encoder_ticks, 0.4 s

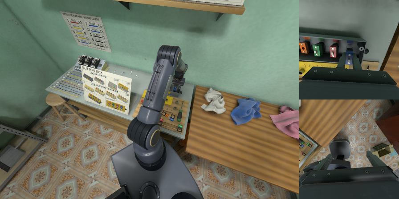R joints 3 2 15 97 -20 86 14, 375 -240 1176, 0 0 -100, 0 -100 0, 110. L joints 26 49 -10 73 -13 49 16, 505 478 845, 0 0 -100, 64 -77 0, 19. Torso joints 555. Base. Head 60 55. Camera 9 63 1557, 29 49 -82, 86 -50 0
2079,2071,2216,3151,1819,3023,2212,110,2341,2607,1933,2875,1906,2602,2225,19,555,0,0,2048,2728,2676

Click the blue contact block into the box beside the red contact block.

2079,2071,2216,3151,1819,3023,2212,110,2350,2639,1932,2868,1907,2574,2224,0,555,0,0,2048,2728,2676
